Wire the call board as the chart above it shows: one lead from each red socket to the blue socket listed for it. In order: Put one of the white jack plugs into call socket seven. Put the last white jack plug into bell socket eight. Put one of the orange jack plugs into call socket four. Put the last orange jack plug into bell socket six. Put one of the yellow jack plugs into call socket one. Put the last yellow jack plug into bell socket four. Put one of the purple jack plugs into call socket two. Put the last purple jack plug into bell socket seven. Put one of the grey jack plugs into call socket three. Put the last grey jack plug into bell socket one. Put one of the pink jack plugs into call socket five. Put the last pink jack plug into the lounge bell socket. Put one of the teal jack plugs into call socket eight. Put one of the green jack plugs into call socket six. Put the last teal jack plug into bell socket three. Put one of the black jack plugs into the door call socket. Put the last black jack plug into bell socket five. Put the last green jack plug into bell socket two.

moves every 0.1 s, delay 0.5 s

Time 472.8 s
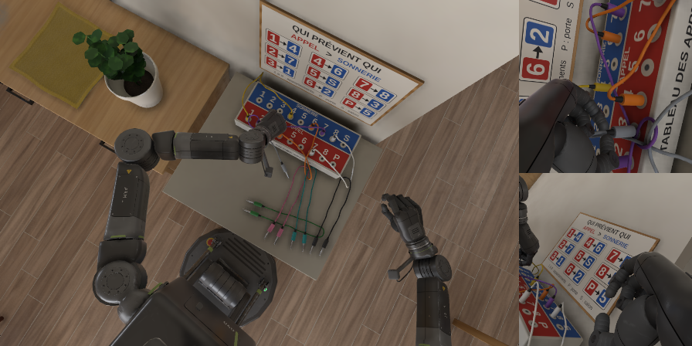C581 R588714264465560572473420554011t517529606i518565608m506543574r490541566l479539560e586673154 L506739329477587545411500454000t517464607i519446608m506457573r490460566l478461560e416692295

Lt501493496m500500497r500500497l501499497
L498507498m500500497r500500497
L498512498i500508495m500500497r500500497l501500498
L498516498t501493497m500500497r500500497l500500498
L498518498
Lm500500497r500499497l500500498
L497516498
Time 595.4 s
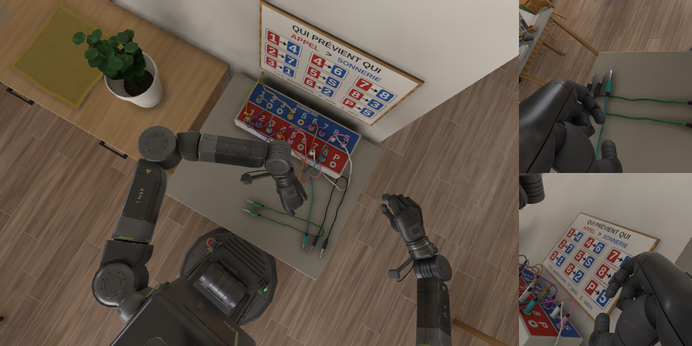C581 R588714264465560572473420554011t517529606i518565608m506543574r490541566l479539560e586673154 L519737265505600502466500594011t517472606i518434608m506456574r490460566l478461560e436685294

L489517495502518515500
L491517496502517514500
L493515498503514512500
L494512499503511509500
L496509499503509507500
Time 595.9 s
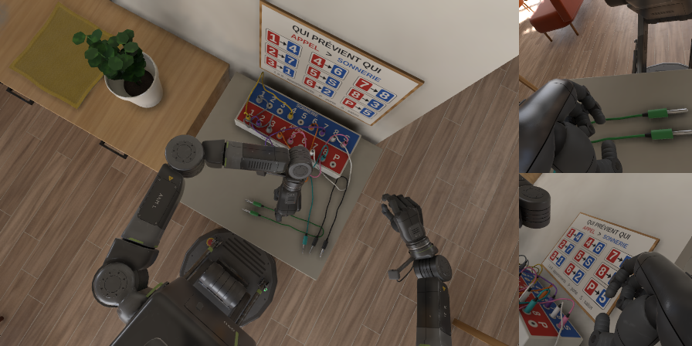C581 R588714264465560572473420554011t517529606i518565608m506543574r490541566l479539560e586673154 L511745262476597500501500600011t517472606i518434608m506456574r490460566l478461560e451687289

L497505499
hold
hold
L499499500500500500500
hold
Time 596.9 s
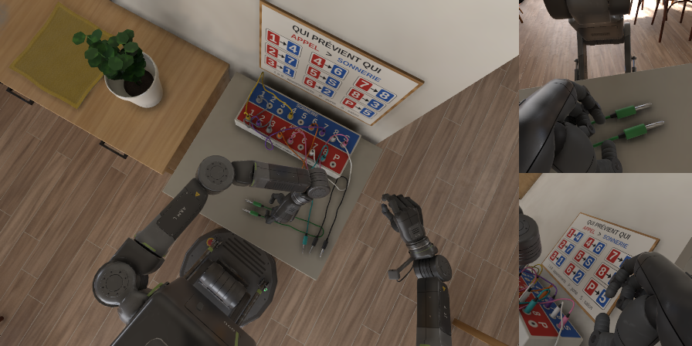C581 R588714264465560572473420554011t517529606i518565608m506543574r490541566l479539560e586673154 L506755261453587516533500595011t517472606i518434608m506456574r490460566l478461560e468692278

L485512505
L492511505
L498508510
L503505516
L505506518
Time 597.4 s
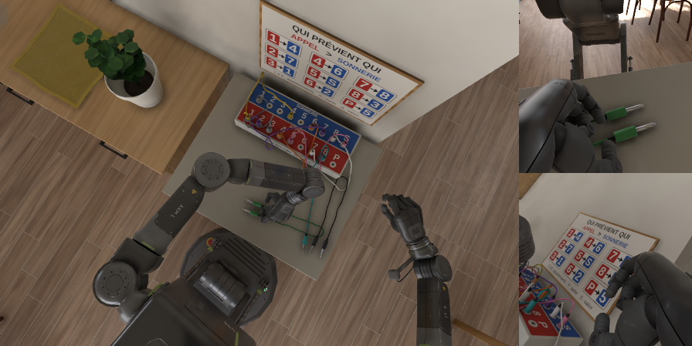C581 R588714264465560572473420554011t517529606i518565608m506543574r490541566l479539560e586673154 L501757262453586517534500594011t517472606i518434608m506456574r490460566l478461560e463693281

L505506517
L502506508
L499505499
L497505496
Lt499496501
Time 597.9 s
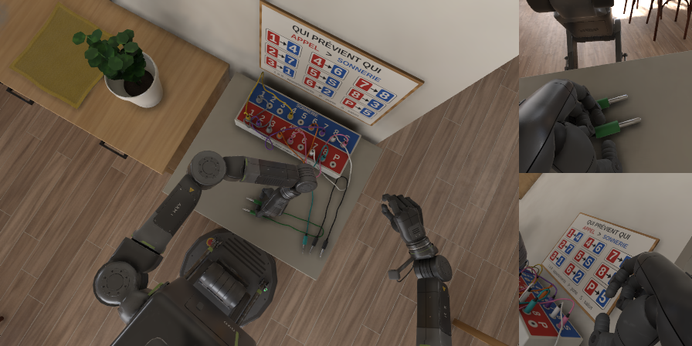C581 R588714264465560572473420554011t517529606i518565608m506543574r490541566l479539560e586673154 L498763267452586517534500594011t517472606i518435607m506456574r490460566l478461560e462695281

hold
hold
Lt499497500
Lt499497500
hold
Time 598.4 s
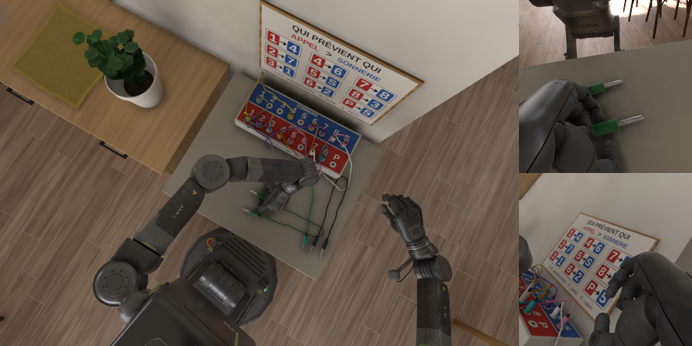C581 R588714264465560572473420554011t517529606i518565608m506543574r490541566l479539560e586673154 L500764271453587517534500594011t518472606i518435607m507456574r490460566l479461559e464697280

Lt498497500
hold
hold
Lt499498501
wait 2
Lt499499498i500503499
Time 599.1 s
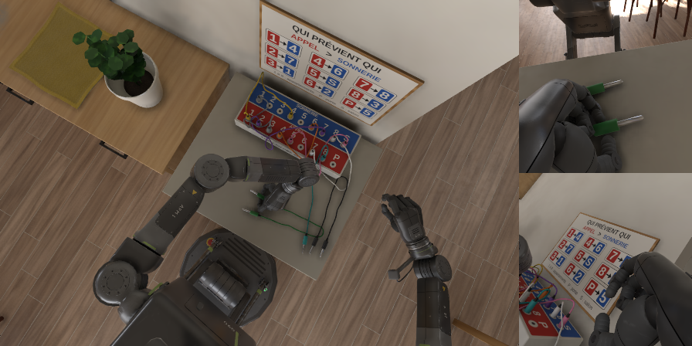C581 R588714264465560572473420554011t517529606i518565608m506543574r490541566l479539560e586673154 L500764271453587517534500594005t519466606i518436607m507457574r490460566l479462559e463697280

Lt500489494i502512495m500500498r500500498l500499498
Lt502481488i504520489m500500497r500500497l501500497
Lt502479487i504520488m500500497r500500497l501499497
Li504519489m500500497r500500497l501499497
Lm500500497r500500497
Lt502480488m500500497r500500497l500500498
Li504520489m500500497r500500497l500500498
hold
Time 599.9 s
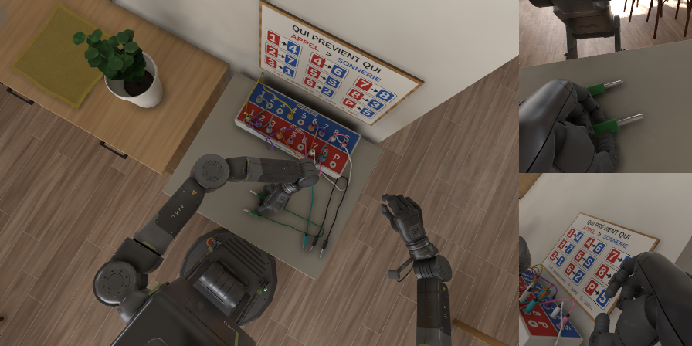C581 R588714264465560572473420554011t517529606i518565608m506543574r490541566l479539560e586673154 L500765270453587517534500594000t519462604i518439605m507456571r490460564l479461557e463697280

L498500501500498499500t502480487m500500497r500499497l500499498
L498496502499495497500
L499490503499491494500
L500484504498488492500t502481488i504520488m500499498r500499499l500499499e481488514
L500480505498486490500t502486492i503517491r500499498l500499498
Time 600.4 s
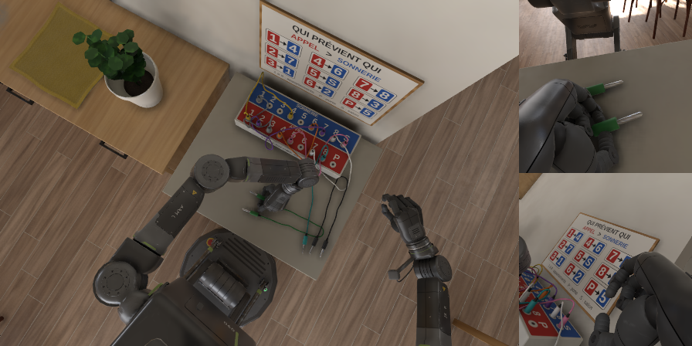C581 R588714264465560572473420554011t517529606i518565608m506543574r490541566l479539560e586673154 L500765270453587517535500594000t519461604i518440605m507456567r490460560l479460554e463697280

L501478506498485489500t501490495i502513494m500499498
L502480507498485489500t501493496i502510495m500499499r499499499l500499499
L503480509499485488500r499498499
L503480509500485488500
L503481509500485488500
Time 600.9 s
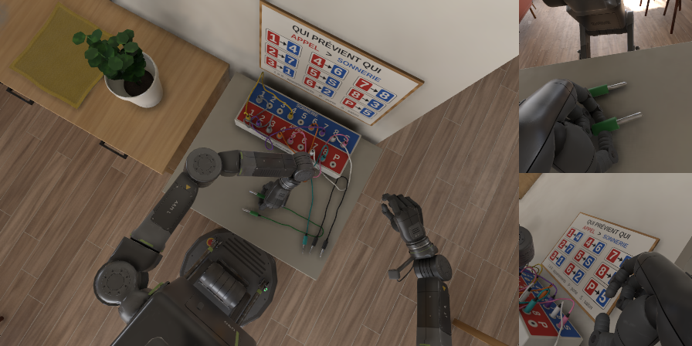C581 R588714264465560572473420554011t517529606i518565608m506543574r490541566l479539560e586673154 L500761271459591510524500597000t518460604i518439607m507456563r490459557l479459552e457694284

L504481509501484488500
L504482510502484489500e472492507
L505483510502485489500e475491506
L506483510503485489500
L506484511504485489500
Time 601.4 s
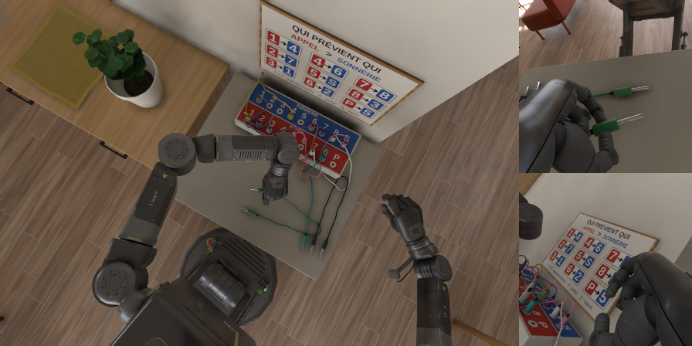C581 R588714264465560572473420554011t517529606i518565608m506543574r490541566l479539560e586673154 L503751275477597499496500600000t518462604i519439608m507455562r490457555l478457550e442689292

L506484511504485489500
L506485511505485489500
L506486511505485489500
L507486511506485490500
L508486511507485491500
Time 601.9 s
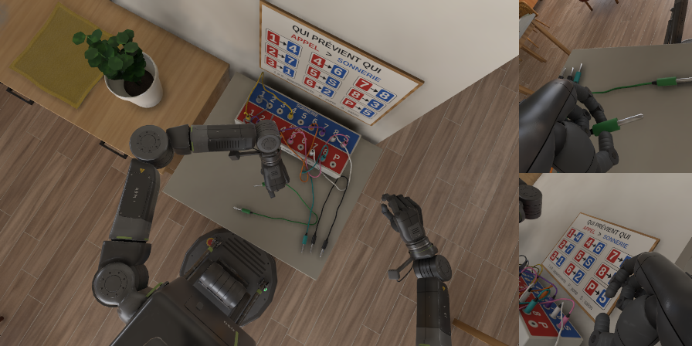C581 R588714264465560572473420554011t517529606i518565608m506543574r490541566l479539560e586673154 L506742280499600500467500594000t518462604i519439607m507455562r490457555l478457550e427685295

L509487511507485491500e487490500
L508488511508484491500
L509488511509485491500
L509489512509485492500
L509490512509485493500
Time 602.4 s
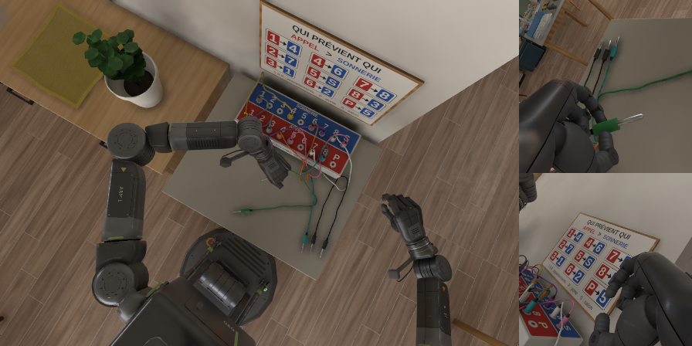C581 R588714264465560572473420554011t517529606i518565608m506543574r490541566l479539560e586673154 L511734287516598512442500581000t518462604i519439607m507455562r490457555l478457550e415683296

L510490512509484493500
L511490512510485494500
L511491512511485495500
L511492512511485495500
L512492513511484495500t501490496i501512494m500500501r500500501l500501501
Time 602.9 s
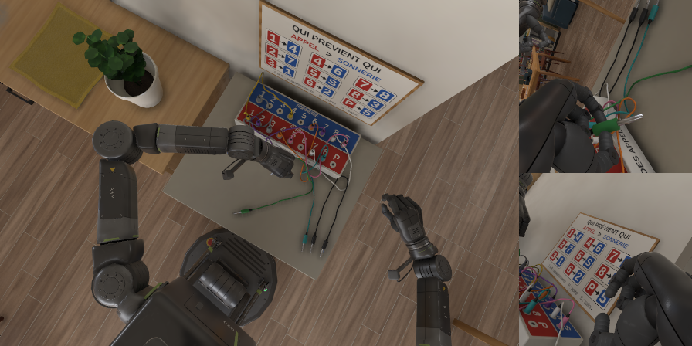C581 R588714264465560572473420554011t517529606i518565608m506543574r490541566l479539560e586673154 L516728295525591532421500562000t518462604i519439607m507455562r490457555l478457550e410678296

L512493514511484496500t501492496i501511494
L512494515512484497500t501489495i502513493
L513495515512484497500t501486493i503515491
L513497514512485497500t501489495i502512493
L512503513512485499500t502487493i502515491
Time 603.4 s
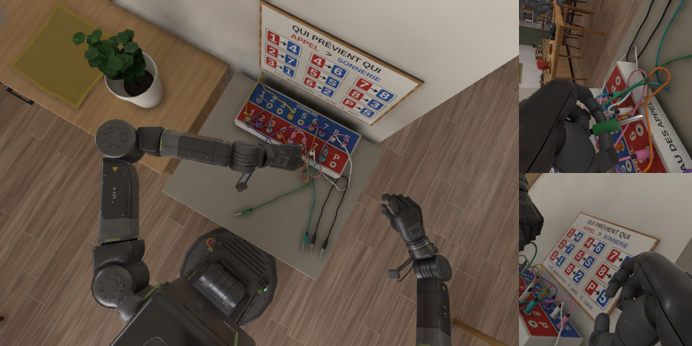C581 R588714264465560572473420554011t517529606i518565608m506543574r490541566l479539560e586673154 L522723302521581555407499537000t518462604i519439607m507455562r490457555l478457550e413676296

L511509511512485500500t503485491i502517489
L508514508512485500500t503482489i504519488
L504519503512485501500t503480487i505521486e532512491
L501520500512485502500t502479486i505522485e531513489
L500517499510487502500t502481489i504521487e529514488
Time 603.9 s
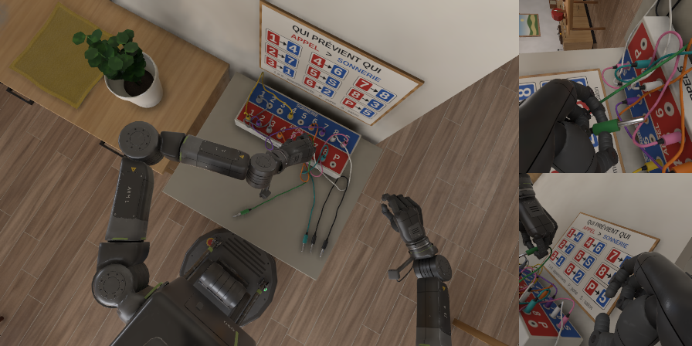C581 R588714264465560572473420554011t517529606i518565608m506543574r490541566l479539560e586673154 L529720311506566575400500509000t518461604i520439607m507455562r490457556l478458551e426680296

L500515499508489502500t501485492i503517490r500500499
L500512499506492501500t501489495i502514493m500500499l501499499
L500507499504495501500t501492497i501511495
Li502511494
L498499500501499500500t501491496
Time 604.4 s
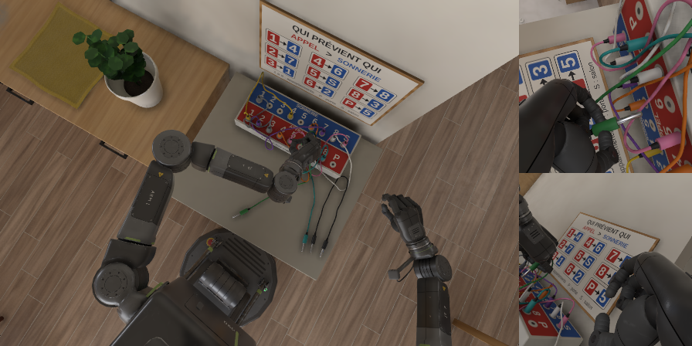C581 R588714264465560572473420554011t517529606i518565608m506543574r490541566l479539560e586673154 L532728315483549586402499481000t519461603i518439607m507455562r490457556l478458551e443687292

L498499500
hold
L499499500
L498500501501501497500
L498500503502501493500
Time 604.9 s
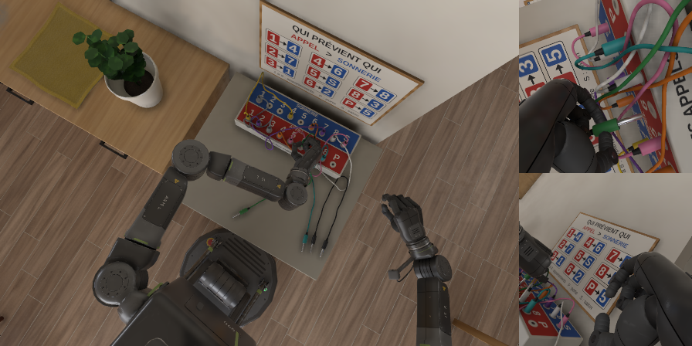C581 R588714264465560572473420554011t517529606i518565608m506543574r490541566l479539560e586673154 L532733315470540587405500468000t518461605i518439608m507455562r490457555l478457550e451692288

L497501504503501491500
L498501503503501491500
L498503502502500494500
L498506501
L498508500
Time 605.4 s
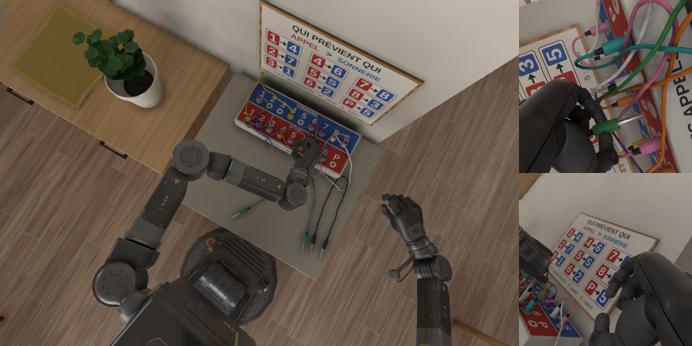C581 R588714264465560572473420554011t517529606i518565608m506543574r490541566l479539560e586673154 L532733315471539587405501468000t518462605i518439608m507455562r490457555l478457550e451692288

L499507499
L499504497
L500502494
L500500494
hold
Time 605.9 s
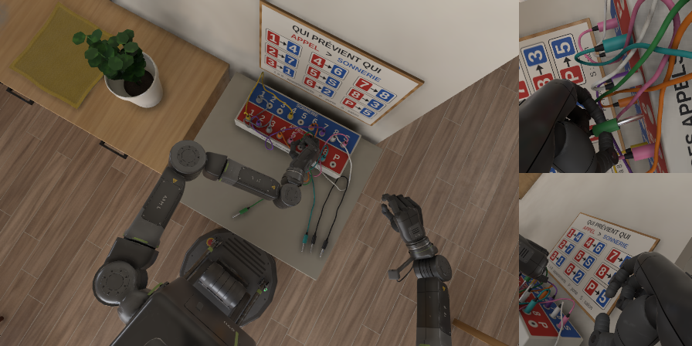C581 R588714264465560572473420554011t517529606i518565608m506543574r490541566l479539560e586673154 L532735317476539589406514469000t518462605i518439608m507455562r490457555l478457550e448695288

hold
hold
hold
hold
L499499499
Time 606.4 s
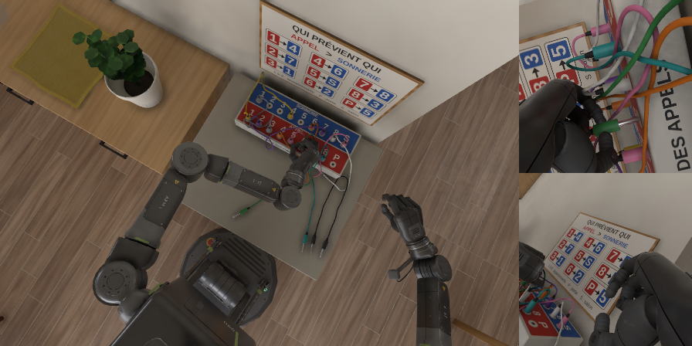C581 R588714264465560572473420554011t517529606i518565608m506543574r490541566l479539560e586673154 L532738315476539589406514468000t518462605i518439608m507455562r490457555l478457550e449697287

hold
L499499499
hold
hold
L499502499
L499506499
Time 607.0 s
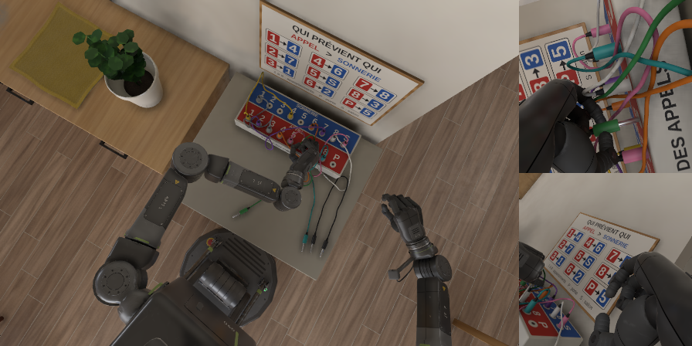C581 R588714264465560572473420554011t517529606i518565608m506543574r490541566l479539560e586673154 L532738315476539589406514469000t518462605i518439608m507455562r490457555l478457550e449697287

L498508499
L497510499t502488493i503514492m500500501r500500501l500501501e501502499
L496513500t502485491i503516490
L496515500t503483490i504518489
L496517500t503481488i503520486
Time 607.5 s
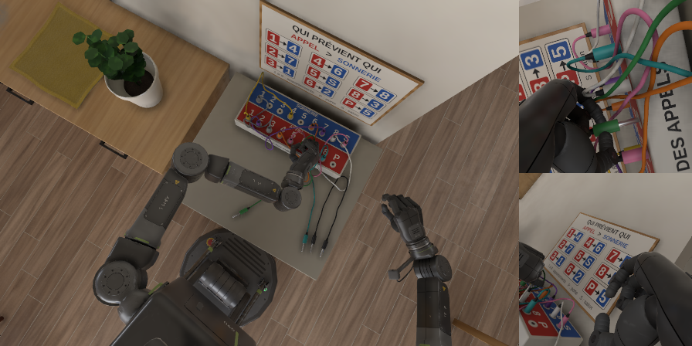C581 R588714264465560572473420554011t517529606i518565608m506543574r490541566l479539560e586673154 L532738315476539589406514468000t518462605i518439608m507455562r490457555l478457550e449697287

L495518499t504480486i503522484
L495519500t505479486i505523484
L495522500
L495523499
hold
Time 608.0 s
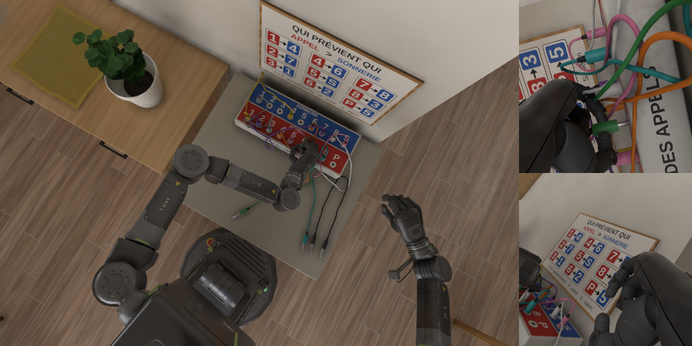C581 R588714264465560572473420554011t517529606i518565608m506543574r490541566l479539560e586673154 L532741314477539589406516469000t517461605i520439608m507455562r490457556l478458551e449699287

hold
L497511499
L499501499
L499500499t505486491i504518489m500501503r500501501l501500501
Lt503499499i501506496m500501506r500501504l501501503
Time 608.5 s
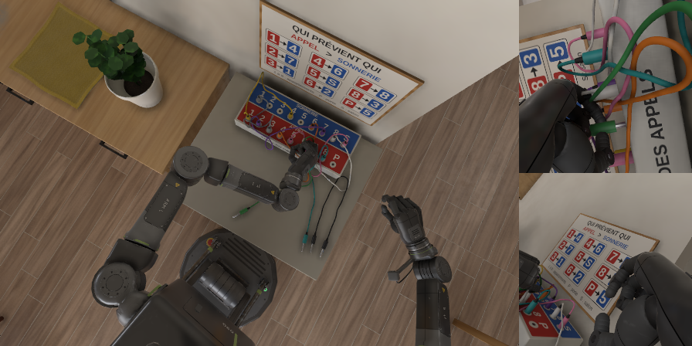C581 R588714263465560572473420554011t517529606i518565608m506543574r490541566l479539560e586673154 L532742314478540589407519469000t514460604i518439608m507455562r490457556l478458551e449700286

L498501499t502509501i500497499m500502508r500504507l501503506
Lt501511502i499496500m500500506r500502508l501502507
Lt501511502i500496500m500500506
Lt500505501i500497500r500500502
Lt500500499r500500501l500500501
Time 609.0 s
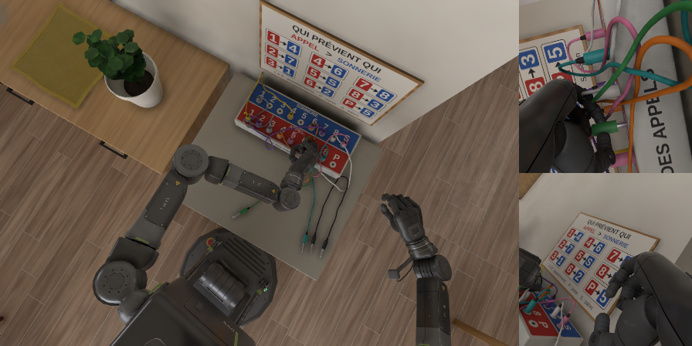C581 R588714264465560572473420554011t517529606i518565608m506543574r490541566l479539560e586673154 L532742314477541589406516469000t516460605i518439608m507455563r490457556l478458551e449699287

L498502501500500501500
L498500501496500501500t500499500
L498498501492500501500i500501500
L499495502488500500500e496490505
L499492502485500499500
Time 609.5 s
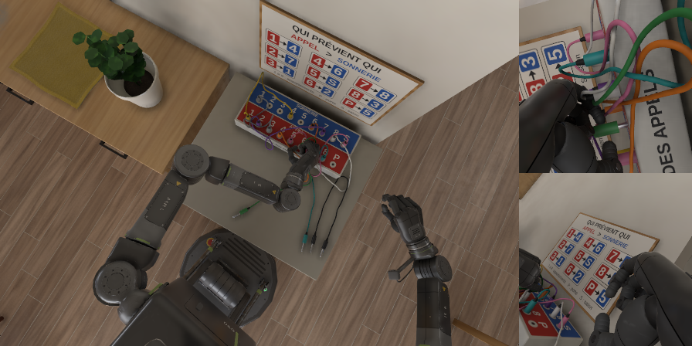C581 R588714264465560572473420554011t517529606i518565608m506543574r490541566l479539560e586673154 L533741314477540589406515469012t518473607i517435608m507456573r490460565l479461559e450699287

L499490502483500498500i500501500
L499490501482500498500
L500490501481501498500m499500500
L500491502481501497500
L500492502482501497500
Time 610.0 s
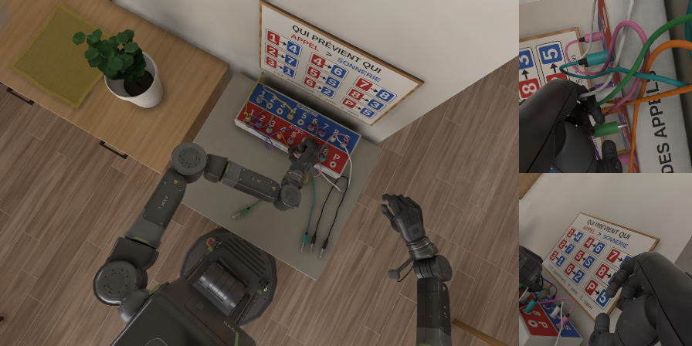C581 R588714264465560572473420554011t517529606i518565608m506543574r490541566l479539560e586673154 L533741314477549584406511468012t518472607i517434607m507456574r490460566l479461559e448697288

L499493502485501498500m500500501
L499494502488501498500
L499495501491501498500
hold
L499499500499500500500
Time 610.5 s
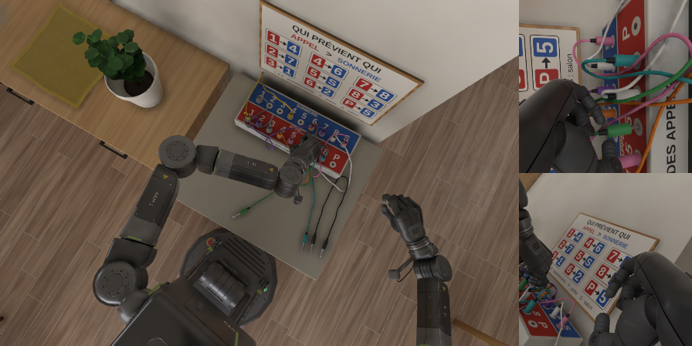C581 R588714264465560572473420554011t517529606i518565608m506543574r490541566l479539560e586673154 L533738314480575563406504466011t518471607i517435607m506456574r490460566l479461559e443693291

hold
hold
L499502500
L499504500t500497499i500502500
L499504500t500495500i501505501
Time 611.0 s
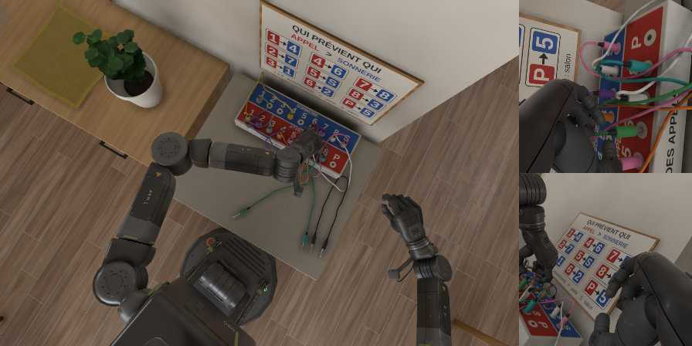C581 R588714264465560572473420554011t517529606i518565608m506543574r490541566l479539560e586673154 L534736314484586548405500468011t518471607i517435607m506457574r490460566l479461559e440691292

Li501505500
L498501499i501505500
Li500505500
Lt500499500i500505500
Lt500498500i500505500
